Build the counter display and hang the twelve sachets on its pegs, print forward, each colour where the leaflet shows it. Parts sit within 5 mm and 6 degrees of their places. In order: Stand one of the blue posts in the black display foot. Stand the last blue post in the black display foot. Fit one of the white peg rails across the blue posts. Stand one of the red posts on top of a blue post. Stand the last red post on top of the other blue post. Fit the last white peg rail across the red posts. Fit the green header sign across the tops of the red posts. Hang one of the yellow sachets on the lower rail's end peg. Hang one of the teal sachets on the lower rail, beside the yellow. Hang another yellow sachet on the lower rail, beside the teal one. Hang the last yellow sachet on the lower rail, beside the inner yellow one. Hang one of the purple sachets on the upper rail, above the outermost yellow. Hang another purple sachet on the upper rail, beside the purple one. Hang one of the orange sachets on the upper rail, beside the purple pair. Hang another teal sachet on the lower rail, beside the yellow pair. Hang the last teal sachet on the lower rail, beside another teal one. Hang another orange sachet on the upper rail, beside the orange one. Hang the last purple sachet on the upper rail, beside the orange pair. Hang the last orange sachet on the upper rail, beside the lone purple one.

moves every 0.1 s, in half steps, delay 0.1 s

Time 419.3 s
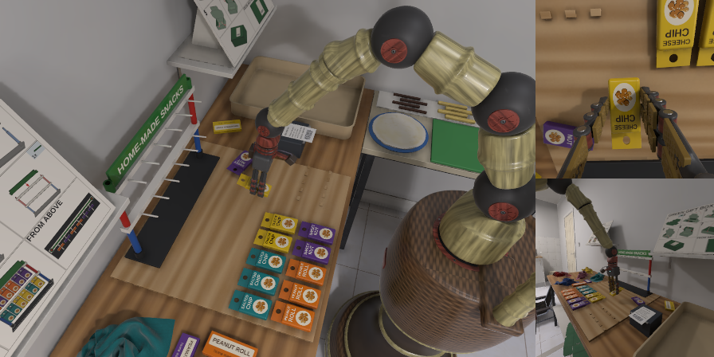C550 R497742454482598509469503405045e568592417

R451478537526508551500
R451478539526508553500
R453478539526506553500e500520506
R453478539526504553505e488530512
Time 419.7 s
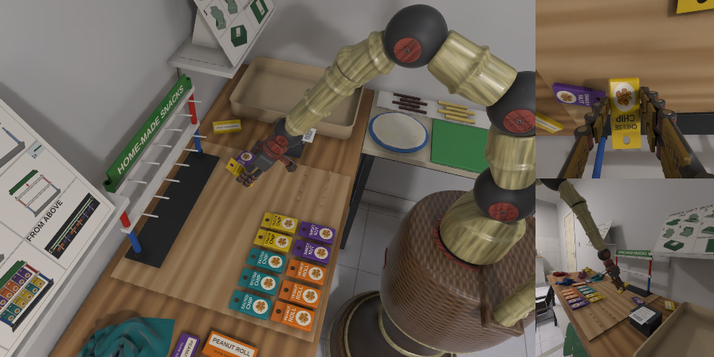C550 R487739462451583527462507408041e571592416

R453478541526506553500
R455480541526506553505
R457478541522500555500
R459480537518490556500
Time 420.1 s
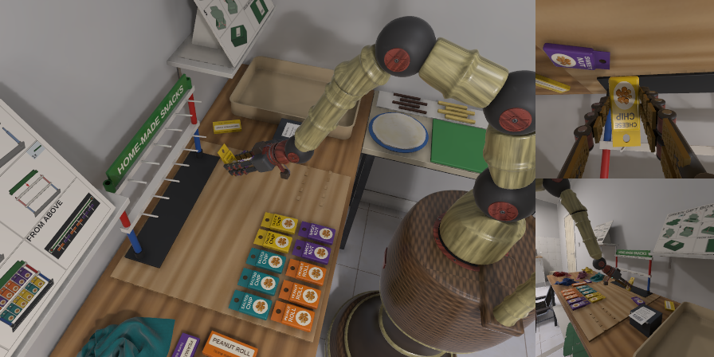C550 R478735470427555540457507410049e568602420

R463482535514484552500
R465486531511482546500
R471490523509484536500
R484496510
